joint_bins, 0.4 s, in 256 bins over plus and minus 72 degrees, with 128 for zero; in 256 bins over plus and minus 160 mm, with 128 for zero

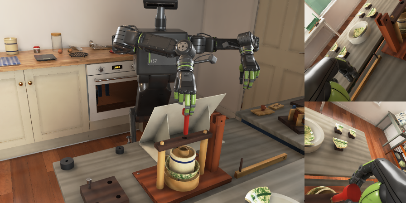R joints 106 4 -108 55 -100 69 -113, 666 -25 1097, -1 0 -100, 98 -22 -1, 28, tips 16 24 124, 24 67 125, 7 68 125, -10 43 56, -22 42 51. L joints 93 87 -77 127 79 -71 34, 410 337 1099, 0 0 -100, -99 14 0, 54, tips 15 -12 124, 24 -81 126, 6 -82 125, -10 -40 66, -22 -39 60. Torso joints 465. Base. Camera 1516 -327 1483, -91 18 -37, 18 98 3

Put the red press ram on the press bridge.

127 128 127 128 127 127 127 37 128 128 128 128 128 128 128 128 128 128 128 128 128 128 128 128 128 128 128 128 128 128 145 128 128 128 128 128 128 128 128 128 128 128 128 128 128 128 128 128 128 128
